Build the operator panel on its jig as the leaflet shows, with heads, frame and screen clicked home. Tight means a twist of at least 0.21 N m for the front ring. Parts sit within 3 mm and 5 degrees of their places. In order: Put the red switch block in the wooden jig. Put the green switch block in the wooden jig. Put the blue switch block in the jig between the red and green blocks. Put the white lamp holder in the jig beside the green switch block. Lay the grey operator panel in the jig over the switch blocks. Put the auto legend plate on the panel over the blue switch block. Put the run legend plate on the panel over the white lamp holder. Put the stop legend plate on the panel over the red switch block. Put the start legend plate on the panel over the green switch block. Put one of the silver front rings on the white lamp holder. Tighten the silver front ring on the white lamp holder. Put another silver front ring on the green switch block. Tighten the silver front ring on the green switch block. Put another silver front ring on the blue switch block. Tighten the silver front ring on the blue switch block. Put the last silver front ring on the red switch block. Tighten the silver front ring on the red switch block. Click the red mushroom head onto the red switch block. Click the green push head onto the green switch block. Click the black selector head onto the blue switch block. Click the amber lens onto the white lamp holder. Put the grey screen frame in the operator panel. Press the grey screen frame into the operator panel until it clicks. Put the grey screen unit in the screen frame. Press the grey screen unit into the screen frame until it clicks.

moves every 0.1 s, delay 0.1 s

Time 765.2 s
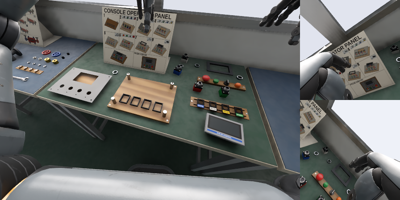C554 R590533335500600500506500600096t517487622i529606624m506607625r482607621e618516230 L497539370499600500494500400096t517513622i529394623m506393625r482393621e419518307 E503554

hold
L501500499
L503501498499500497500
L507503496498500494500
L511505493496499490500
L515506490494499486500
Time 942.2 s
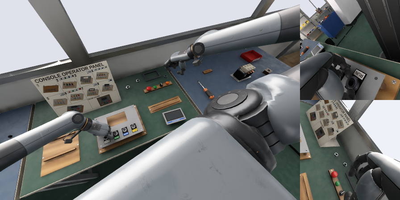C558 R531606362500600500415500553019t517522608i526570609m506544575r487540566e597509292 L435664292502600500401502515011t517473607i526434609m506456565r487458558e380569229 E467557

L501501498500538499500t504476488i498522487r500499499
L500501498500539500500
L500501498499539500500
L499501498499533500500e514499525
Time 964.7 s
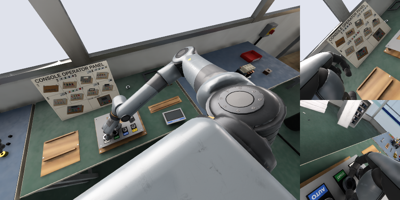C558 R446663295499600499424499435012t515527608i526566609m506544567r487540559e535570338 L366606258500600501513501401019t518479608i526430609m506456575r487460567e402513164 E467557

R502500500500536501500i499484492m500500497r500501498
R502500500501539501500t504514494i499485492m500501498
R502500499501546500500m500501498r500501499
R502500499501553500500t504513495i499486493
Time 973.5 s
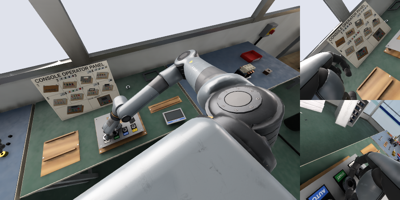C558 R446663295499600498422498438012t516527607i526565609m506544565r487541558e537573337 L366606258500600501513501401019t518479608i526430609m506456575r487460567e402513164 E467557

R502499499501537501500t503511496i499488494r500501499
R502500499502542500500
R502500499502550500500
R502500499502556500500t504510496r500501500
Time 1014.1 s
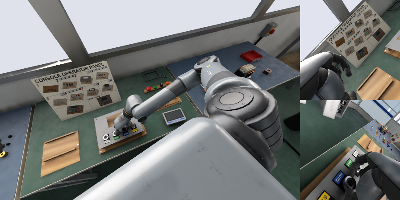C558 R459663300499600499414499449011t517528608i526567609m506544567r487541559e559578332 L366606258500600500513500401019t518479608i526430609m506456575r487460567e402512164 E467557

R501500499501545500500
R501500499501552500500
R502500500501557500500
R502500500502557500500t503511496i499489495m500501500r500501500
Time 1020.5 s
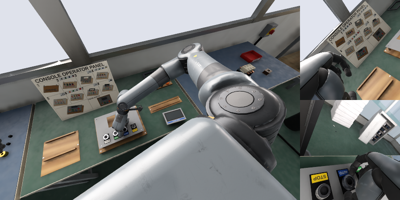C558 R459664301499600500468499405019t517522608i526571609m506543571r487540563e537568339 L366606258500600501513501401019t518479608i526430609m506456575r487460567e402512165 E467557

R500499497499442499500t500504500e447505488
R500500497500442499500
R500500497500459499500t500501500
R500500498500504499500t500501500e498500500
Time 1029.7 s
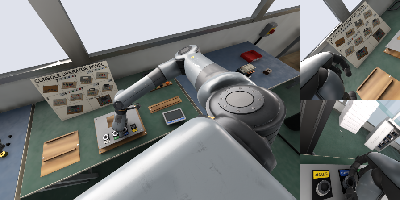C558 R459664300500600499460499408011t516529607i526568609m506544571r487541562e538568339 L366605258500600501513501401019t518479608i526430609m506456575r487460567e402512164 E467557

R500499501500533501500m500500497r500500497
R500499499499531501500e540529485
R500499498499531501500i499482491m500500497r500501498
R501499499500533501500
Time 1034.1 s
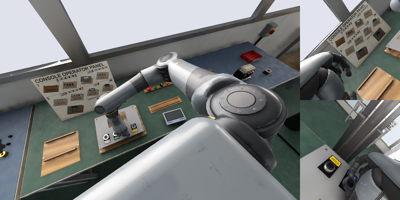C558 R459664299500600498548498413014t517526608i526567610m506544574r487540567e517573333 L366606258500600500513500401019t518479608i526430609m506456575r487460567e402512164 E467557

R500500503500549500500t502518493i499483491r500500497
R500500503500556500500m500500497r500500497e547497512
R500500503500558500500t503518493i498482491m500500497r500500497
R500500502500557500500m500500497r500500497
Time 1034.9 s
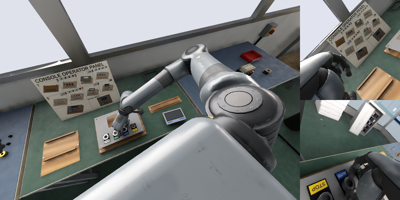C557 R459664301500600500436499423011t515527608i526566609m506544567r487541559e545568339 L366606258500600501513501401019t518479608i526430609m506456575r487460567e402512165 E467557

R502499499500534501500t503512495i499486493
R503500499501534501500t503511495i499488494m500501498r500501499
R502500499501536501500t503510496i499489495
R502500499501543500500t503509497i499490495
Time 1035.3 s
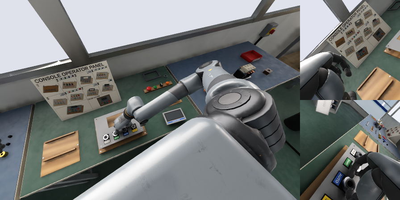C558 R459663300499600499410499457012t516527608i526565610m506544564r487542557e562582329 L366606258500600500513500401019t518479608i526430609m506456575r487460567e402512164 E467557

R502501498501551500500t504507497i499491495r500501500
R502501498501556501500i499492496
R502501498501557501500t503505498i499494497
R502501498502557500500t501502499i500497499
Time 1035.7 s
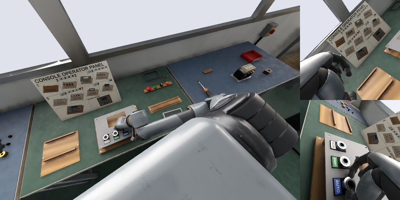C558 R459663301499600500406499534012t515527607i526565609m506545563r486543557e572604303 L366606258500600500513500401019t518479608i526430609m506456575r487460567e402512164 E467557

R502501498502553499500t500499500i500499500r500499500e472531440
R501501499501518499500t500498500i500501500
R501501502500476500500t500497500
R501501503500454500500t500497500i500502499e523473551
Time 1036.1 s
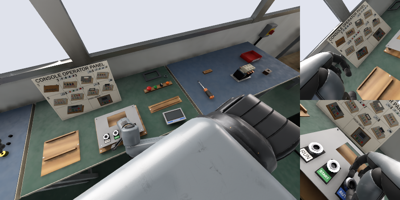C557 R459663301499600501445498583013t515526607i526567610m506545563r486543557e566616283 L366606258500600501513501401019t518479608i526430609m506456575r487460567e402512165 E467557

R501500503500449500500t503500500i500497499m500499512r500498510
R499500501499449500500t503503500i500496499
R497499499499451500500t503510497i499489495m500500506r500499505
R498499499499468500500t502516494i499484491m500500497r500501498
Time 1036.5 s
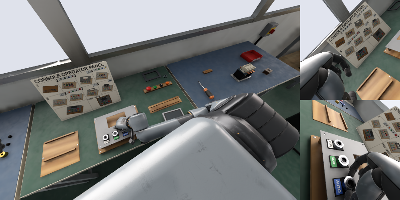C558 R458664300498600501403498523014t517525607i526567609m506544573r487540564e571603305 L366605258500600500513500401019t518479608i526430609m506456575r487460567e401512164 E467557

Rt502518493i499483491m500500497r500500497
Rt501519493m500500497r500500497
R501499500i499483491m500500497r500500497
Rt502520491i498480489m500500497
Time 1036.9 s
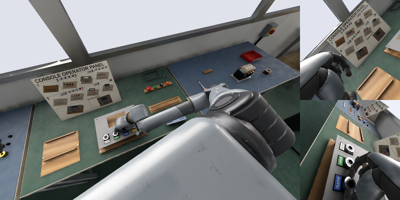C558 R459664301498600501400498496012t518526607i526566609m506544570r487540562e570595315 L366606258500600501513501401019t518479608i526430609m506456575r487460567e402512164 E467557

R500500499500502500500t502522490i498478487m500500497r500500497
R500499499500507500500t503524489i498477486m500500497r500501497
R501500499500516500500m500500497e505514482
R501500499500524500500
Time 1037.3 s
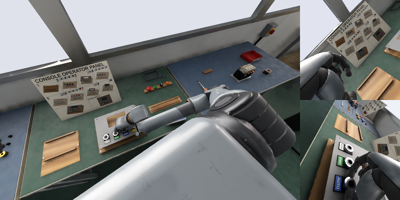C558 R459663301498600500400498499012t516527608i526565609m506544567r487541559e571597314 L366606258500600501513501401019t518479608i526430609m506456575r487460567e402512164 E467557

R501500500500531500500t505521490i498479487m500501498r500501499
R502500501501536500500t508523488i498477485
R502500501501538500500r500501499
R502501501501538500500e486525456
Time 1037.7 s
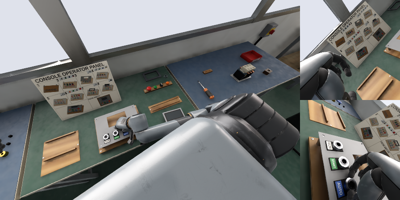C558 R459663300498600501410498544011t511528607i526565610m506545563r486542557e572608298 L366606258500600501513501401019t518479608i526430609m506456575r487460567e402512165 E467557

R503501501501538500500t511523488
R504501502501537499500
R504501502500525499500
hold
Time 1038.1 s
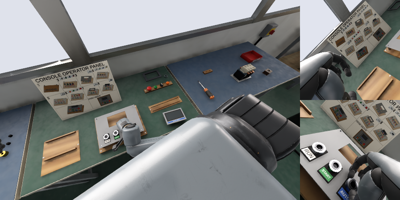C557 R459663300498600501441498581010t509529607i526565610m506545563r486543556e564618279 L366606258500600501513501401019t518479608i526430609m506456575r487460567e403512165 E467557

hold
hold
Rt510518493i499481489
R506501505501502499500t504507498i499492497
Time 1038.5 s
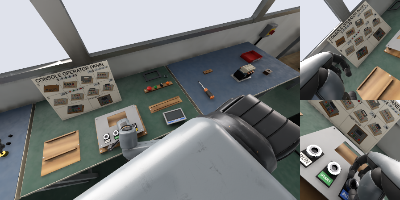C558 R459663300499600501453498588009t510530607i526565610m506545563r486543556e562619277 L366606258500600501513501401019t518479608i526430609m506456575r487460567e403512165 E467557

Rt500499500i500501500
Rt500498500
Rt499498500i500502499
Rt499497500i500502499
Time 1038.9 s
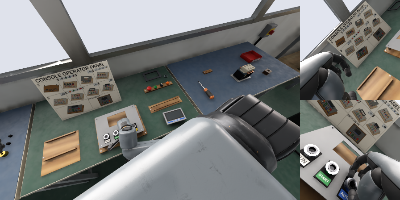C557 R460663301500600502455498589011t511528607i526567610m506545563r486543556e562619277 L366606258500600501513501401019t518479608i526430609m506456575r487460567e403512165 E467557

Rt500495500i500504499m500500501r500500501 L500500499
R498500497500499500500t504496500m500499505r500499505
Rt506497501i500502500m500498507 L499500498
Rt505499501m500499508r500499505
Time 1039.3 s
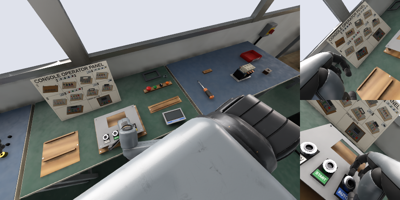C558 R460663301500600502455498589018t511523607i526571609m506545565r487542558e562618276 L366606258500600501513501401019t518479608i526430609m506456575r487460567e402512164 E467557

Rt503499501i500499500m500500506r500499505
Rt502500500r500499505
Rm500500502
R500500500 L500500500
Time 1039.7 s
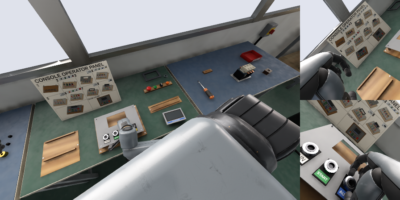C558 R459663300499600502454498589019t516522608i526571609m506544574r487541565e562618276 L366605258500600500513501401019t518479608i526430609m506456575r487460567e402512164 E467557

Rm500500501
hold
L501500502
R501500501
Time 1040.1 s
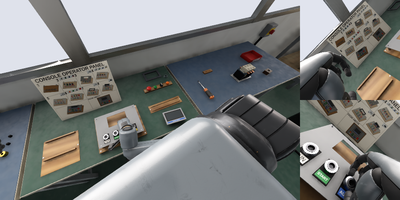C558 R460663301499600502454498589018t517522608i526571609m506543575r487541566e562618277 L366606258500600501513501401019t518479608i526430609m506456575r487460567e402512164 E467557

R501500502 L500500500
R501500501
hold
hold
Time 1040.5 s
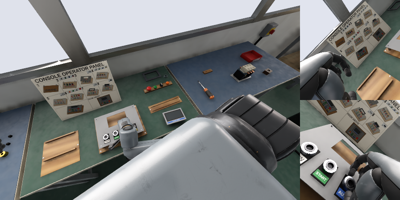C558 R460663301499600502454498589018t517522608i526571609m506544575r487541566e562618277 L366606258500600501513501401019t518479608i526430609m506456575r487460567e402512164 E467557

hold
R500493500
R501486502t500497500i500503500
R507485512500502500500t500496500e505497506
R514488523500503500500e511494510
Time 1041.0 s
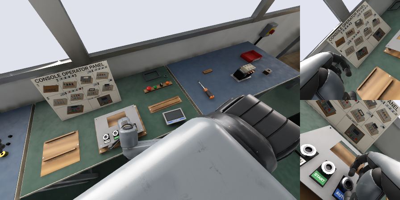C558 R460660301499600502454498589019t517522608i526571609m506544575r487541566e563618277 L366606258500600501513501401019t518479608i526430609m506456575r487460567e402512164 E467557

R521492536500504500500e517492512
R527497545500504500500
R531501551500505500500
R533503554500506500500
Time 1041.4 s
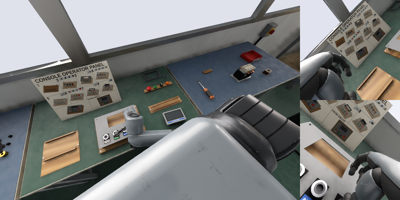C558 R469657316500600502459498591023t517519608i526574609m506544575r487541566e569615281 L366606258500600501513501401019t518479608i526430609m506456575r487460567e402512165 E467557

R533504554500506500500e520486514
R532504554500505500500e518485516
R533503555501505500500e515486514
R533504554501506500500e512487513
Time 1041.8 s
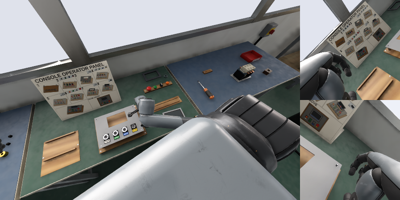C558 R483659339500600501467499594023t517519608i526574609m506544575r487541566e578609287 L366606258500600501513501401019t518479608i526430609m506456575r487460567e402512165 E467557

R533504554500506500500
R532504554500505500500
R532504554501505500500
R533504554501506500500
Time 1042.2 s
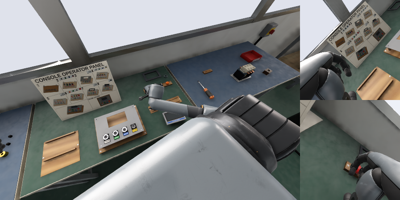C558 R497661363500600501474499597023t517519608i526574609m506544575r487541566e582604293 L366606258500600501513501401019t518479608i526430609m506456575r487460567e402512164 E467557

R533503554501506500500e500489518
R533503554501506500500
R533504554501506500500
R533504554500505500500
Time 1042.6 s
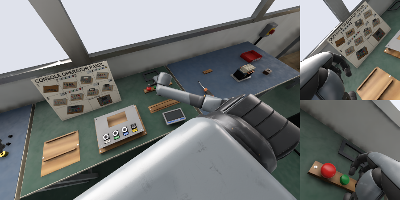C558 R509663384500600502482498598023t517519608i526574609m506544575r487541566e582599301 L366606258500600501513501401019t518479608i526430609m506456575r487460567e402512164 E467557

R533504554500505500500
R532503552501506500500
R529504547501505500500
R524503540501504500500
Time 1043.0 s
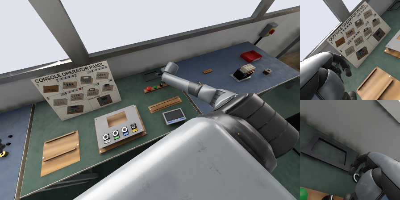C558 R524665408500600501490499599023t517519608i526574609m506544575r487541566e575596311 L366606258500600501513501401019t518479608i526430609m506456575r487460567e402512164 E467557

R518503530501503500500
R511502519501502499500
R506501509
hold
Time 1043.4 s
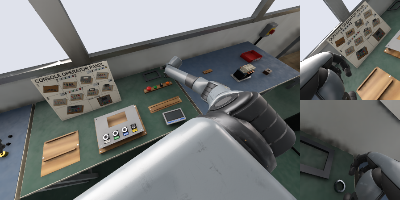C558 R534666424500600502496498600023t517519608i526574609m506544575r487541566e567594318 L366606258500600501513501401019t518479608i526430609m506456575r487460567e402512164 E467557

R500500499500500500500
hold
hold
hold
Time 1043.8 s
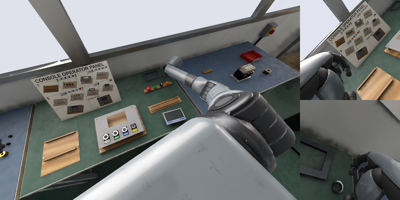C558 R534666425500600502496498600023t517519608i526574609m506544575r487541566e567594318 L366606258500600501513501401019t518479608i526430609m506456575r487460567e402512164 E467557

hold
R499500500
hold
R499500500
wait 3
R498508501
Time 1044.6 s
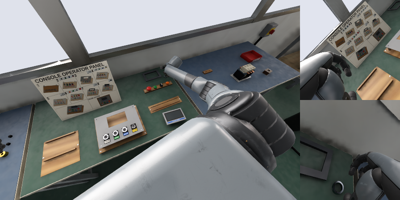C558 R534666425500600502496498600023t517519608i526574609m506544575r487541566e567594319 L366606258500600501513501401019t518479608i526430609m506456575r487460567e402512164 E467557

R496517502
R496523501
R497524501
R499520500
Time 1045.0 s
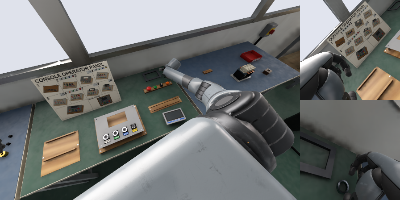C558 R533671426500600502496498600023t517519608i526574609m506544575r487541566e561595320 L366606258500600501513501401019t518479608i526430609m506456575r487460567e402512165 E467557

R500513500
hold
R500502499i500501500
hold
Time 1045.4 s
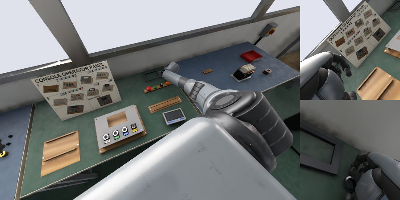C558 R532678426500600502496498600023t517519607i526573609m506544575r487541566e556596321 L366606258500600501513501401019t518479608i526430609m506456575r487460567e402512165 E467557

Ri500501500
hold
R500501500t501500501
R500500500t501502501i500498501
Rt500504500i499495500
Rt500505500
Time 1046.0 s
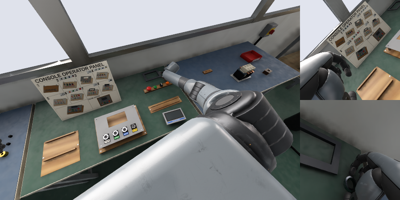C558 R532678426500600502496498600022t517520608i526573609m506544575r487541566e556597321 L366606258500600501513501401019t518479608i526430609m506456575r487460567e402512165 E467557

Ri500495500
Ri499495500
R501501500500500501500i499495500
Ri500498500
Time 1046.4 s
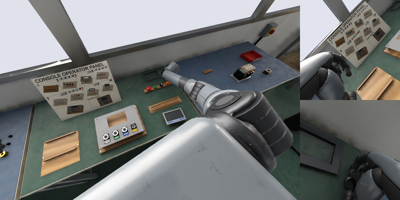C558 R532678426500600502496498600015t517524607i526566609m506544575r487541566e556597320 L366606258500600501513501401019t518479608i526430609m506456575r487460567e402512165 E467557

Ri500499499m500500499
Rt501502499i500498498m500500497r500500497
hold
Rt500503499i500496499m500500497r500500497
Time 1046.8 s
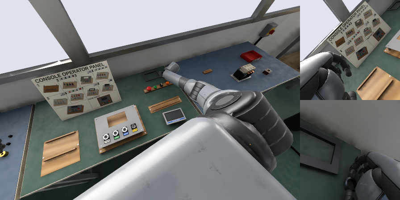C558 R533678426499600502496498600014t518525607i526566608m506544573r487541565e557597320 L366606258500600501513501401019t518479608i526430609m506456575r487460567e402512165 E467557

Rm500500497r500500497
Rt500502500m500500497
Rm500500497r500500497
Rm500500497r500500497
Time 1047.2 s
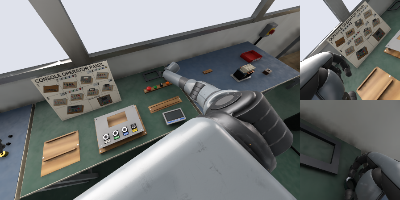C558 R533678426499600502496498600013t517526607i526566609m506544570r487541562e557597320 L366606258500600501513501401019t518479608i526430609m506456575r487460567e402512165 E467557

hold
Rm500501498r500501498
hold
hold
R500497501
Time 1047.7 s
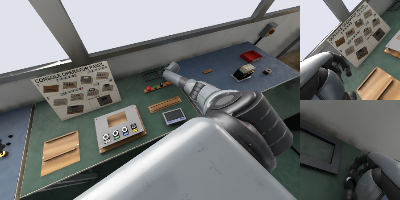C558 R532678426499600502496498600013t517526607i526566609m506545566r487542558e557597320 L366606258500600501513501401019t518479608i526430609m506456575r487460567e402512165 E467557

R500493501
R499488500
R497486496e516497498
R490484488
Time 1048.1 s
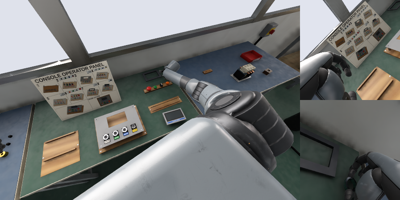C558 R532675426499600502496498600013t517526607i526566609m506545566r487542558e559596320 L366606258500600500513500401019t518479608i526430609m506456575r487460567e402512164 E467557

R482484478
R473487468
R466490460
R463492456
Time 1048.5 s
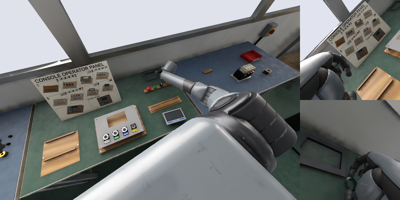C558 R525669417499600502496498600013t517526607i526566609m506545566r487542558e568597314 L366606258500600500513500401019t518479608i526430609m506456575r487460567e402512164 E467557

R461494453e508510482
R460494452
R461495452
R463495450
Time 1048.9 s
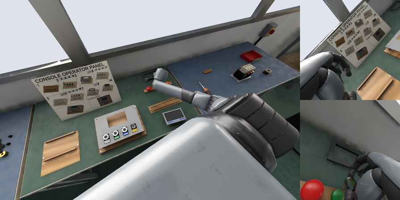C558 R507665394499600503496497600013t517526607i526566609m506545566r487542558e572602306 L366606258500600501513501401019t518479608i526430609m506456575r487460567e402512165 E467557

R465495449
R468495447499499499500e497511485
R470495446e497510485
R473495445e496511482
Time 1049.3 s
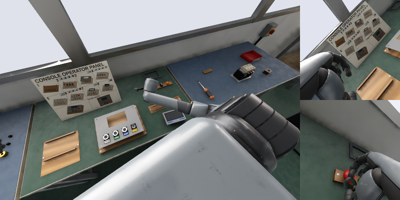C558 R494663375499600502496498600013t517526607i526566609m506545566r487542558e571608298 L366606258500600500513500401019t518479608i526430609m506456575r487460567e402512164 E467557

R476495443e495511480
R479494442e496510479
R482494441e496510478
R484495441e495509478
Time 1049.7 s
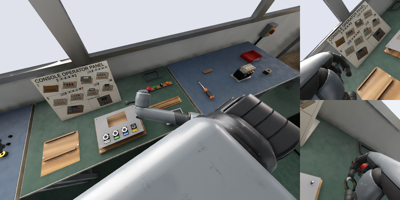C558 R483660350499600502496498600013t517526607i526566609m506545566r487542558e569612289 L366606258500600500513500401019t518479608i526430609m506456575r487460567e402512164 E467557

R484495442e494509478
R485496443e492508479
R486498445e492507480
R488500453
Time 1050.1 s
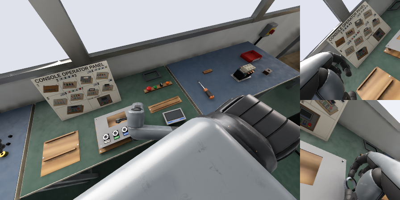C558 R476657321499600502496498600013t517526607i526566609m506545566r487542558e567616280 L366606258500600500513500401019t518479608i526430609m506456575r487460567e402512164 E467557

R491502463
R494506476
R497510486
R499508494
